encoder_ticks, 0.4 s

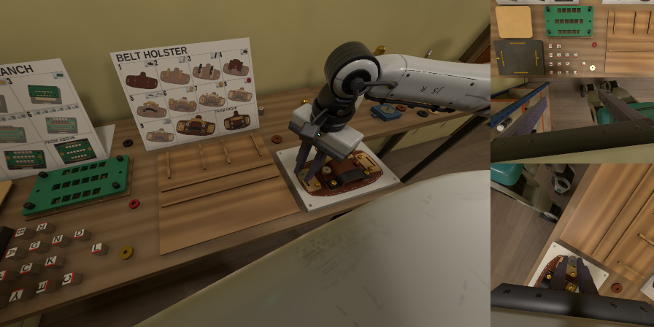R joints 77 74 -73 135 -89 95 -45, 319 -285 87, 0 1 -100, 97 26 0, 22. L joints 142 68 -100 117 127 -114 56, 300 309 314, 0 0 -100, 0 -100 0, 128. Torso joints 368. Base. Head -25 52. Camera 138 -32 472, 56 -26 -79, -43 -90 0
2923,2896,1216,3581,1031,3129,1535,22,3668,2824,908,3381,3489,747,2680,128,368,0,0,2048,1759,2638

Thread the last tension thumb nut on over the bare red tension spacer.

2881,3124,1234,3489,1048,3080,1223,0,3668,2823,908,3381,3489,747,2680,128,368,0,0,2048,1761,2637
